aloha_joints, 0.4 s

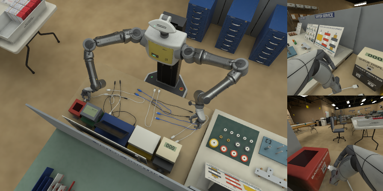R joints 80 68 -107 94 -142 69 -5, 676 -478 34, 64 -2 -77, -3 -100 0, 3, tips 17 36 123, 19 62 124, 7 49 68, -11 47 60. L joints 79 107 -83 122 -124 56 -59, 551 464 223, 46 -27 -85, -50 -87 1, 15, tips 16 -29 122, 18 -73 124, 7 -47 80, -11 -44 71. Torso joints 685. Base. Camera 1136 442 1838, -36 -23 -90, -45 89 -5
[1.381, 1.870, -1.453, 2.132, -2.162, 0.982, -1.031, 0.15, 0.016, -0.029, 0.122, 0.018, -0.073, 0.124, 0.007, -0.047, 0.080, -0.011, -0.044, 0.071, 1.390, 1.189, -1.867, 1.646, -2.486, 1.205, -0.093, 0.03, 0.017, 0.036, 0.123, 0.019, 0.062, 0.124, 0.007, 0.049, 0.068, -0.011, 0.047, 0.060, 0.685, 0.000, 0.000, 0.000]

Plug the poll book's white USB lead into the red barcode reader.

[1.381, 1.871, -1.453, 2.132, -2.161, 0.981, -1.032, 0.14, 0.016, -0.028, 0.122, 0.017, -0.073, 0.124, 0.007, -0.047, 0.080, -0.011, -0.044, 0.071, 1.380, 1.167, -1.863, 1.616, -2.490, 1.197, -0.095, 0.00, 0.016, 0.054, 0.115, 0.022, 0.046, 0.114, 0.007, 0.048, 0.067, -0.011, 0.047, 0.060, 0.685, 0.000, 0.000, 0.000]
